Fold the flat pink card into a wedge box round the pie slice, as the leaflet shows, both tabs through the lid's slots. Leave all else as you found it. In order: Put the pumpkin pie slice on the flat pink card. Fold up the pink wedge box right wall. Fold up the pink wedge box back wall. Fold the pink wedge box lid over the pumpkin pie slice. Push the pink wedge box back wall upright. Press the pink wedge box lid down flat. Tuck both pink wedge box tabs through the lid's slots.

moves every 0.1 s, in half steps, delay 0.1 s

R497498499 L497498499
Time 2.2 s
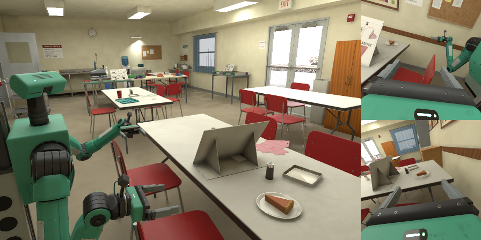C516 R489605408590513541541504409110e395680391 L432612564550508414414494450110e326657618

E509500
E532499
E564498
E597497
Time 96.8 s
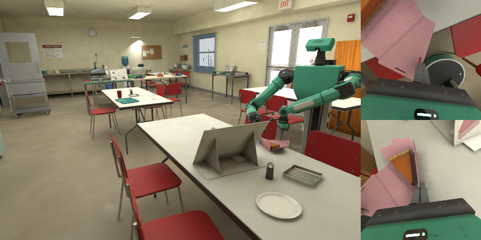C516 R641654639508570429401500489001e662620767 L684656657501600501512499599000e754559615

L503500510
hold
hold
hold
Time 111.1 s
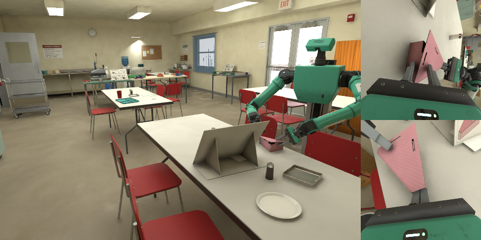C516 R641654638507570429401500489001e662620767 L661646612433563539471429564034e784578598

R502512501 L500510500
L502508501
L502510501
L502512501
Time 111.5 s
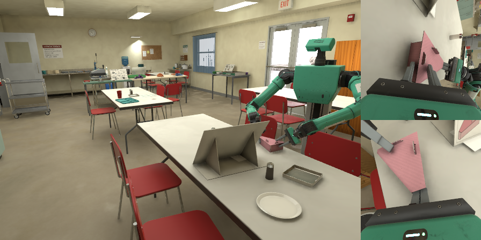C516 R641654638508570429401500489001e662620767 L660648612432562539472429564035e784579598

hold
hold
R502506501 L502506501
R503500502503500500512 L502500501498500499527
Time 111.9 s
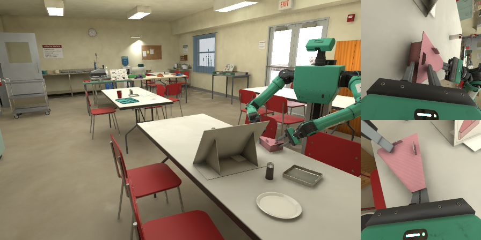C516 R641654638508570429401500489001e662620767 L660648612432562539472428564035e784579598

hold
R502498501 L500496500498500499500
hold
L506494499
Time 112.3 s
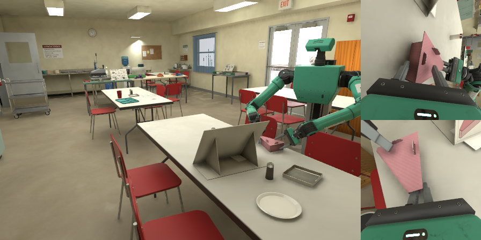C516 R641655639508571430401500489013e662620767 L660648612432562539471429564062e784578598

R499496502 L519488491
R495494507 L531476480
R494494540 L537464475
R492490573 L540458479
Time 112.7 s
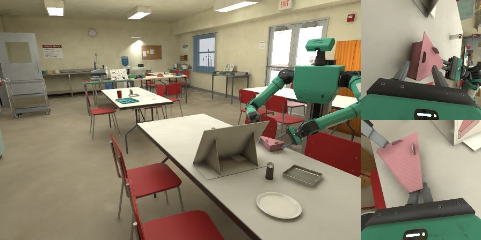C516 R640654640508571430401500489013e661619770 L664644609432563539471429564062e790575594

R490468586 L539456483
R492446580498500499537 L537458482
R495440565 L537458480
R497444549 L536462481
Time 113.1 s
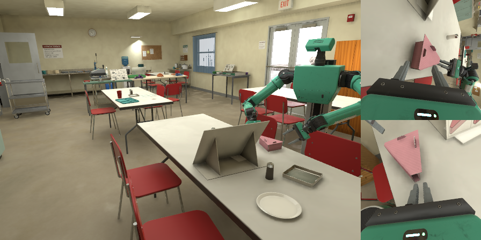C516 R638646658507571430401500489032e658614787 L672635605432563539471429564062e799569590

R499466526 L523474489
R501488508
L502500501
hold
